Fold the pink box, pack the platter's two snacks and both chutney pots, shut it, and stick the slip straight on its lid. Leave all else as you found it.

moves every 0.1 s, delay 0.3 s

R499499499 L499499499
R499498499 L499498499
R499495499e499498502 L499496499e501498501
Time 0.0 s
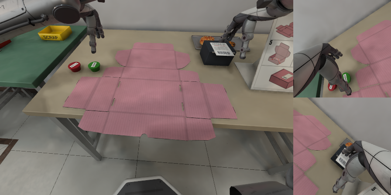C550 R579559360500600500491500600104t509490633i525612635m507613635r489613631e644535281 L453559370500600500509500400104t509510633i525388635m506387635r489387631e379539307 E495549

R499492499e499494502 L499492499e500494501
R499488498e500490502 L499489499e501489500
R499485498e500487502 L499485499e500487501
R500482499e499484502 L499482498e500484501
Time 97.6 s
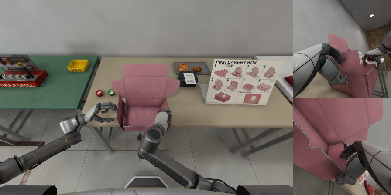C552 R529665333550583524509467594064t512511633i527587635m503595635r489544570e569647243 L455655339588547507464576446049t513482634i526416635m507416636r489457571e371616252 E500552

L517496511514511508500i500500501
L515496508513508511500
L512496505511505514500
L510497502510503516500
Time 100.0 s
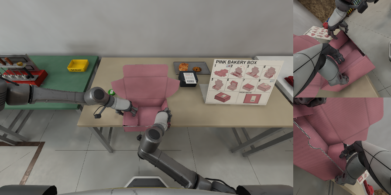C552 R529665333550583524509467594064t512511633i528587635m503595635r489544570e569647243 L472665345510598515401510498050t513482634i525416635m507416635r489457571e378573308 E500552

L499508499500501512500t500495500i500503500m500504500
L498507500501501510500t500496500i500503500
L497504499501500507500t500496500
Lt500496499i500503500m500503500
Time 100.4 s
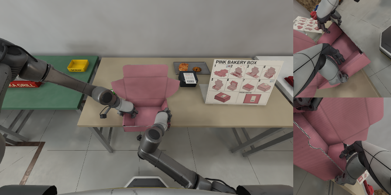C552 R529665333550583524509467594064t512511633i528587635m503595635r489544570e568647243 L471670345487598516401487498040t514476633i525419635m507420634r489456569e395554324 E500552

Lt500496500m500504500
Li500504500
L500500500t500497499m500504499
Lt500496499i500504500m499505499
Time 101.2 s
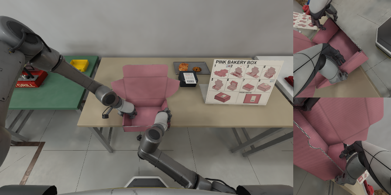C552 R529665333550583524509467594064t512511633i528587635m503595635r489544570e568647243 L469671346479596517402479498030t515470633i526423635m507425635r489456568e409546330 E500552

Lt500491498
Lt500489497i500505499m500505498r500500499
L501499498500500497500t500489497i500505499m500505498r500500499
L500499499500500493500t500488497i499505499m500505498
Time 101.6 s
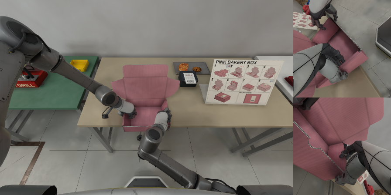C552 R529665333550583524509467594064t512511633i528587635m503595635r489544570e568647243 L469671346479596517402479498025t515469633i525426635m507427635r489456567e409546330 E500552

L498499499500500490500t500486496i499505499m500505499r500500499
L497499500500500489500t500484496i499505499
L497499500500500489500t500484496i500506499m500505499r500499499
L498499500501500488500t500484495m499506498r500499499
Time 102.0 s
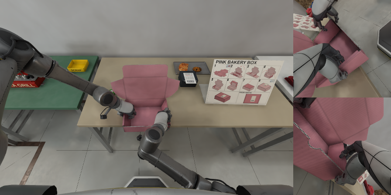C552 R529665332550583525509467594064t512511633i528587635m503595635r489544570e568647243 L469671345486597517401486499022t516467633i525429634m507430634r489456566e401551327 E500552

L498499499501500488500t500484495i499507499m499507498r500499499
L497499499501500489500t500483494i499508498m499508497r500500499
L498500500501500493500t499483494i499509497m500509497r500500499
L500500500t499482494i499510497m500510496r500500499
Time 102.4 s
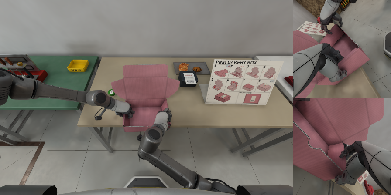C552 R529665333550583524510467594064t512511633i528587635m503595635r489544570e569647243 L468671345500599517400500499016t516464633i525430634m507432634r489455565e382569312 E500552

Lt499482494i499511497m500511496r500500499
Lt499480493m499512496
L501500499500499499500t499479492i498512496m499513495r500500499
L501500499500499496500t499477491i498513496
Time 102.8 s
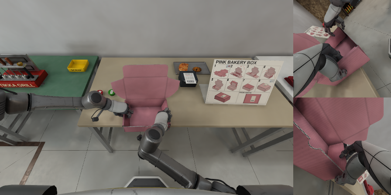C552 R529665333550583524509467594064t512511633i528587635m503595635r489544570e569647243 L467671346510598518401510499014t517462632i525431635m507432634r489455564e375579302 E500552

L500499499500500493500t500476490m499514494r500499499
L499499499500500491500t500475490i498513496
L499499499500499490500t500474489i498513495r500499499
L500498499500499490500t499474489i498513495m499515493
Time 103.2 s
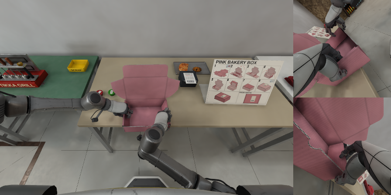C552 R529665333550583524509467594064t512511633i528587635m503595635r489544570e569647243 L467670345514597518401514498013t517462633i525432635m507433635r489455563e374581300 E500552

L501498499501500491500t499474489i498513495r500500499
L502498499501500494500t499475489
Lt498476489r500500499
Lt498475489i499510497m499513494
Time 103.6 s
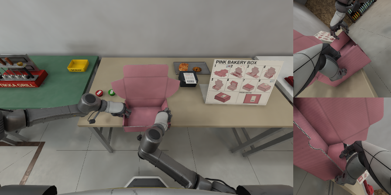C552 R529665333550583524510467594064t512511634i528587635m503595635r489544570e569647243 L467670345527595518404527498007t517459632i525435634m507435634r489454562e371592290 E500552

Lt498475489
Lt498475488
Lt498474488m500513493
L504500499500500500500t497478490i498508497m500512494
L504507499500500504500t495482493i499506498m500510495
L505515499499500509500t494485494i499504498m500508496
L506521498499499512500t494488496i500503499m500506497
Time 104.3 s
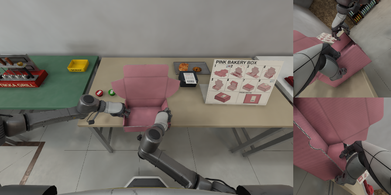C552 R529665333550583524510467594064t512511634i527587635m503595635r489544570e569647243 L467670345530594518405531498004t517458632i525438634m506437634r489454561e371595287 E500552

Rt499496501i498507500m504500501 L506527498499499512500t500489497
Rt499495500i498507500 L505527498498500508500t500490497m499505498
R501501502500500500500t500498500i498504500m502495500r500500501 L501501502500500500500t500489497i499502499m499504499r499500502
Rt500498500i498506500m503496500 L500501503t501488496
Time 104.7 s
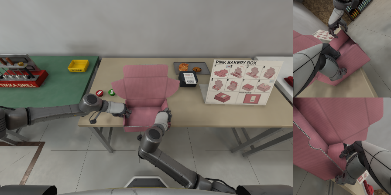C552 R530665333550583524510467594064t512512634i528588636m503596635r489544570e569647244 L467672347520596519402521497004t517458631i525438634m507437634r490454560e373590295 E500552

Rt500498500i497506500m503495500 L502502503t500489497i499504499m500505498
Ri497507499m505495500 L501501498499500501500t500489497m500506498
Ri497507499m506495500 Lt500489497
R502501499499499501500t500501500i498503500m505497500 Lt500490497
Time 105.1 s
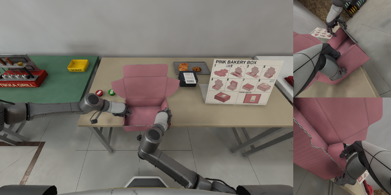C552 R529665333551582525510466593071t512508634i527591636m503598635r489544571e569647243 L467672347517596521402518497005t517459632i525438634m507437634r489453560e373587295 E500552

R504501499498493503500i499499500m503499500 Lt500490497
R507500499497486505500t500506500i499496500m502497499r500500499 Lt500490497i500503499
R509500499497483507500t501512500i499493500m502494500r500500497 L502502498t500491497
R509500500497482508500t501520499i498489500m502491499 Lt500491497
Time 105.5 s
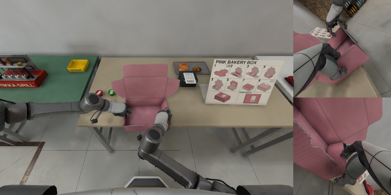C552 R529665333550583525509466594075t511506634i527596635m504599636r489544571e569647243 L467672347516597521402517497005t517459633i525438634m507437634r489453560e373586296 E500552

R508500501497483509500t501523497i498485500m502487499r500500497e542488498 Lt500491497m499505498
R508499501496485511500t499496500i499498500m503499500r500500502 Lt500491497
R507498502496485513500t499494500i499498500m503497500 Lt500491497
R506498503497486513500t500501500i499498500m503499500 Lt500491497
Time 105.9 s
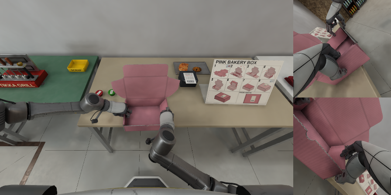C552 R532664333536587533491468594062t513516634i527594635m504595635r489544569e583645240 L467672347516597520402517497005t517459633i525438634m507437634r489453560e373586296 E500552

R504499503498489511500t500510499i499495500m503497500r500500499 Lt500491497
R502500503500492508500t502520497i498491499m503494499r500500497 Lt500491497
R500499503501494506500t502527494i498485498m502489498 Lt500491497
R500499502502495504500t502523494i498485498m502489498r500500497 Lt500491497
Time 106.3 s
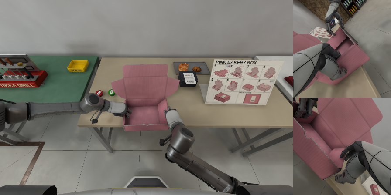C552 R533663334513593534476469592059t513515634i527590635m504590635r489544571e599639239 L467672347516597520402517497005t517459633i525438634m506437634r489453560e372586296 E500552

R500499503503494504500t500516496i498486499m502491499r500500497 Lt500491497
R499499503504493504500t500514497i498488499m502493500r500500497 Lt500491497
R499498504506491505500t500509498r500500497 Lt500491497
R499498505508489505500t499506499r500501497 Lt500490497i500502499
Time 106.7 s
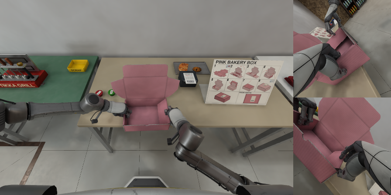C552 R534663336502593537470465589032t516533632i527582635m505581633r489544568e606635238 L467672347516597520402517497005t517459633i525438634m506438634r489453560e372586296 E500552

R499498506508486505500t499504499i499496499m501502501r500501497 Lt500490497
R499499505507484505500t499501501i500499500m501505502 Lt500490497
R498499505505482505500t499498501r500499501 Lt500490497
R497500504503480504500t498493502i500501501m501506503r500499505 Lt500490497
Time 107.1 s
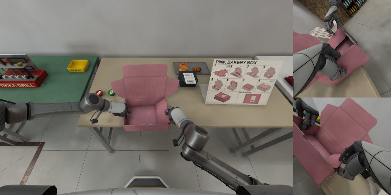C552 R534662338492590543463458583022t516536632i526575635m506573633r489544564e612632236 L467672347516597520401517497005t517460633i525438634m506438634r489453560e372586296 E500552

R497501504501480504500t498490502i500502501m501506504r500499506 Lt500489497
R497501505500480504500r500499506 Lt500489496i499501500m500503498
R496502505500480502500t499495500m502512506r500500505 Lt500489496
R495503505499480501500m502516507 Lt500488496m500502499
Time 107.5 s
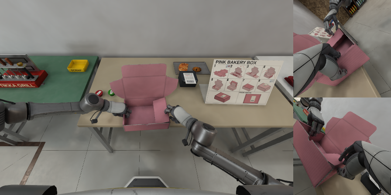C552 R533662341477585547448448568020t516535633i526574635m506569631r489544563e621625240 L466672347516597520401517497006t517461633i525438634m506439634r489453560e372586296 E500552

R494504505497480499500m502520508 Lt500488496
R494505505496481497500m502522509 Lt500488497
R493506505496481495500t500499500i500501500m503526510 Lt500488496
R492506505495481494500m503528510 Lt500487496
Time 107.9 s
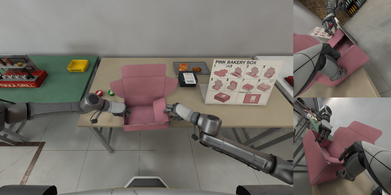C552 R533662343460583538431445547027t514526634i526576636m506563629r489543571e630614254 L466672347516597520401517497006t517462633i524439634m506439633r489453560e372586296 E500552

R492507506495481494500i500501500m503533511e491467554 Lt501487496m500501500
R491508506495481493500m502535511e485472551 Lt501486496
R489510504497484489500t500497500i500503500m502541511 Lt501486496
R488512503499487485500t500499500i500500499m502540511 Lt501487496m500502499
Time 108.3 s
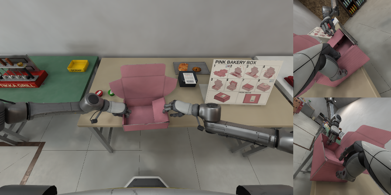C552 R532662345457587525419451531028t514525634i526576636m506561627r489544571e633597276 L466672347515597520401516497007t516463633i524439634m506440633r489453560e372586296 E500552

R487513502500490482500t500497500i500503500m502546511 Lt501487496
R487514500501491481500t500499500i500501500m500535508 Lt501487497i500502500
R492503501503492482500t499497500i500504500m498494499 Lt500490497i500503499m500504498
R495501500503493483500t501506500i500499500m498502498 Lt500490497
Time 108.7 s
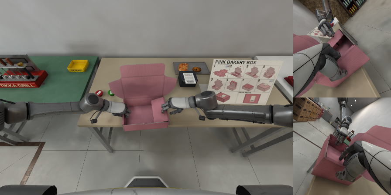C552 R531662347466593512407465511035t514523634i526578635m507570630r489544571e629583294 L466672347515597520401516497006t516462633i524439634m506440634r489453560e372586296 E500552

R497500500502495489500t502516497i499494499m499497498r500500498 Lt500491497i500504498
Rt503526494i499488498m500497498r500500497 Lt500491497
Rt503526493i499488497m500491499r500500497 Lt500491497
Rt502521495i500492499m500494500r500500497 Lt500490497
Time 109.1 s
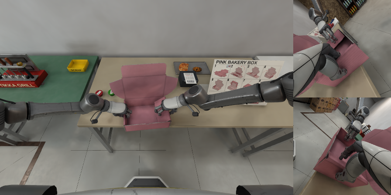C552 R528667347488599512401488500053t514520634i526580635m507598637r489544571e618567311 L467672346516597520401517497005t517460633i525438634m506439634r489453560e372586295 E500552

Rt500513497i500499500m500500501r500500497 Lt500489497
Rt499508499i500502501m500504500r500500497 Lt501489497i499502500m500503499
Rt499505499i500504501m500505500r500500497 Lt501489497
Rt499504500i501504501m500505500r500501497 Lt501489497
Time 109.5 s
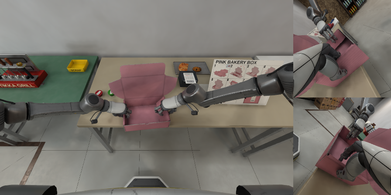C552 R528667347494599513400495497037t515529633i525571634m507594635r489544568e615564313 L466672346516597520401517497005t517461633i525439633m506440633r489453560e372586295 E500552

Rt499503499m500504500 Lt501489497i500503499
Rt499503499i500502500m500503500r500501500 Lt501490497
Rt499503499i500502500m500503500r500500502 Lt500490497
Rt499503500r500500503 Lt501490497
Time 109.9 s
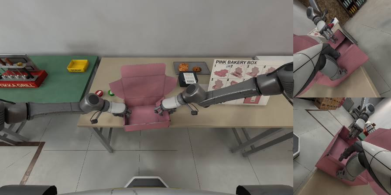C552 R528667347494599513400495497043t515527634i525573635m507598635r489544564e615564314 L467672346516597520401517497005t517461633i525439634m507439634r489453560e372586295 E500552

Rt499504500r500499503 Lt501490497
Rt499506499i500499500m500499500 Lt501490497
Rt500509498i500498500m500498500r500500499 Lt501490497
Rt500508498 Lt501490497
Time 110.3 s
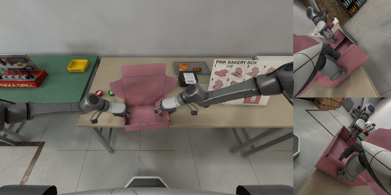C552 R528667347494599513400495497049t514524634i525576635m507602635r489545564e615564314 L467672346516597520401517497005t517461633i525439634m507439634r489453560e372586295 E500552

R497499499t500504499i500499500m500499500 Lt501490497
R494499499t500499500i500501500m500501500r500500501
R493500500500499498500i500501500m500501500
R495501501501498495500m500499500
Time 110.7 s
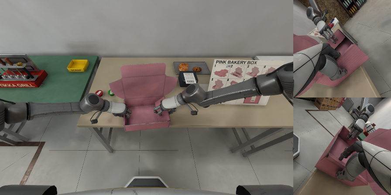C552 R528667347494599513400494497048t514524634i526576635m507601635r489544565e615564313 L467672346516597520401517497005t517461633i525439634m507439634r489453560e372586295 E500552

R498503502502498493500t500501500i500505501m500497500r500499505
R499504503502498492500t500501500m500493500r500499505
R500504503502497491500i500504500m500491500
R501504503502497491500m500489500
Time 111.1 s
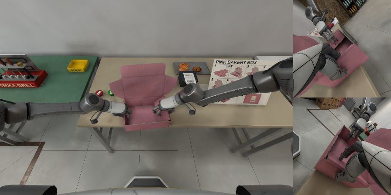C552 R526667348496599513400497496055t513518635i526577635m507602636r489544566e611562317 L466672346516597520401517497005t517461633i525439634m507439634r489453560e372586295 E500552

R502504502502498491500t500500499m500489500
R502504502502498491500m500489500
R502503502502498493500m500489500 Lt501490497i499504498
Rt500505500i500498500m500499499
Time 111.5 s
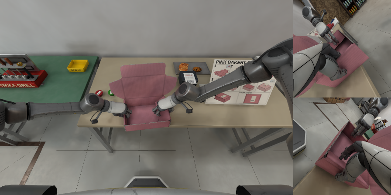C552 R527669349509598516401511492052t513518635i526581635m507592636r489543571e602554323 L467672346516597520402517497005t517460633i525438634m507439634r489453560e372586295 E500552

R501500500t500507500i500496500m500501499r500500499
Rt501508499i500495499m500501499r500500498
Rt500507499i499494499m500498499r500501497
Rt500508499m500497500
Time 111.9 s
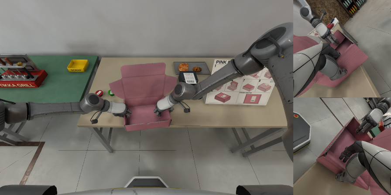C552 R528671350518597519403520490046t513519634i526581635m507580636r489543571e594549328 L467672346516597520402517497005t517460633i525438634m507439634r489453560e373586295 E500552

Rt500508499i499495500m500497500r500501498
Rt500510499m500497500r500500498
Rt500511498i500494499m500496499
Rt500512497i500494499m500496499
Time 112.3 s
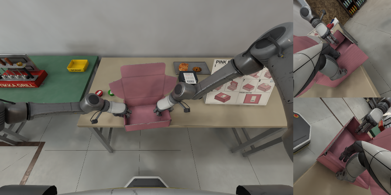C552 R528671351518597519403520490039t514523634i525577635m507581634r489544568e593549328 L467672346516597520402517497005t517460633i525438634m507439634r489453560e372586295 E500552

Rt500514497i500493499m500495499r500500499
Rt500515497r500501498
Rt500516496i500495499m500496499
Rt500516496i500495499r500501497
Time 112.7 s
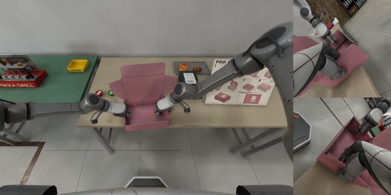C552 R528671351518596519403520490033t515526634i525574635m507576634r489544567e593549328 L467672346516597520402517497005t517460633i525438634m507439634r489453560e372586295 E500552

Rt499512497i500497499m500499500r500501497
Rt499509498i500499500m500502501
Rt498506499i500501501m500503502r500501498
Rt499510498m500501501
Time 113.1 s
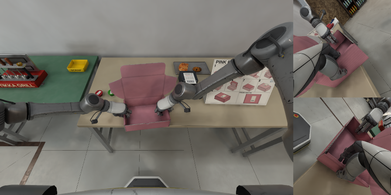C552 R528671351518596519403520490027t515528633i526570634m507572633r489545564e593549328 L467672346516597520401517497005t517460633i525438634m507439634r489453560e372586295 E500552

R499499499500499500500t499512497i500498500m500499500
R500500500t500520494i499494498m500495498
R501500501t501526492i499491497m500493497
R501500501500499499500t500526492m500493498
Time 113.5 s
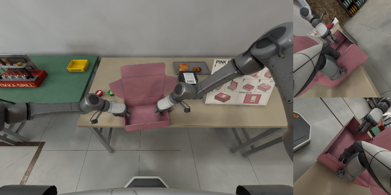C552 R528671351518596519403520490029t515527634i526571635m507574634r489546561e593549328 L467672346516597520401517497005t517460633i525438634m507439634r489453560e372586295 E500552

Rt500525492i499491498m500494499
R498499500t500524492i499492498m500495499
R498499500t500525491i499491498m500495499
R499500500500499501500t500526490i499492498m499495499
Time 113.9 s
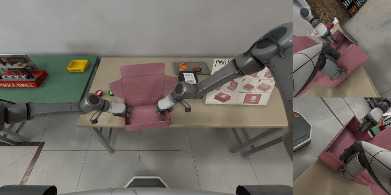C552 R530671351519596519403521489016t516534632i525566634m507567632r489547561e593549327 L466672346516597520401517497005t517460633i525438634m507439634r489453560e372586295 E500552

R499500500500499503500t500527489i499491497m499495498
R499500500499499506500t499528489i498490497m500494498
R500500499499500509500t499529488i498489496m500493497
R500500499499500511500t499529487i498488496m500493497 Lt501490497
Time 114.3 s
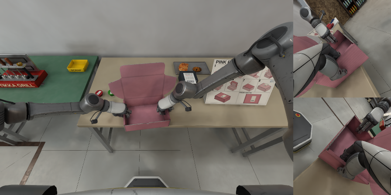C552 R530671352519596519403521488008t517538632i525562634m507562631r489547561e594549327 L466672346516597520401517497005t517461633i525439634m507439634r489453560e372586295 E500552

R501500499498500512500t499529488m499492497r500500499 Lt501490497
R501500499498500512500t498528488m499492496 Lt501490497
R501500499499500511500t498527488 Lt501490497
R502500499499500511500t497526488m500491495 Lt501490497
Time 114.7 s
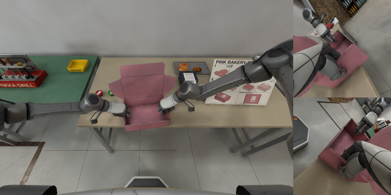C552 R531671352508598518401510488005t517540632i525561634m507561632r489547561e605557322 L466672346516597520401517497005t517461633i525439634m507440634r489453560e372586295 E500552

R502499499499500512500t497526488m500490494
R502499499499500510500t496525489 Lt501490497
Rt496524489m499489494 Lt501490497
R499499499500500502500t495523490 Lt501490497
